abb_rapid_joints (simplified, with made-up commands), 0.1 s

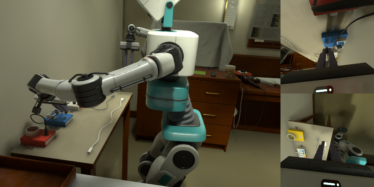R joints 102 100 -90 111 -70 97 -74, 312 -432 189, 1 31 -95, -100 2 0, 25. L joints 72 44 -84 79 -59 61 -71, 525 107 80, -2 -70 -71, 100 -2 0, 12. Torso joints 335. Base. Camera 62 1032 527, 10 -94 -34, -99 -12 5
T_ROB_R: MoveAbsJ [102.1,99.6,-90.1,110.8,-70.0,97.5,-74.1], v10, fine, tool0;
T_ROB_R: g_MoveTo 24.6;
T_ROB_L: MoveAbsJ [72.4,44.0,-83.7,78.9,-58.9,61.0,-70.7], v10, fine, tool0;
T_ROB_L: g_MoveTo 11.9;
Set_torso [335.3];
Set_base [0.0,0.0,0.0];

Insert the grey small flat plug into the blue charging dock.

T_ROB_L: MoveAbsJ [72.1,43.4,-83.6,77.9,-58.9,61.0,-71.3], v40, fine, tool0;
T_ROB_L: g_MoveTo 0.0;
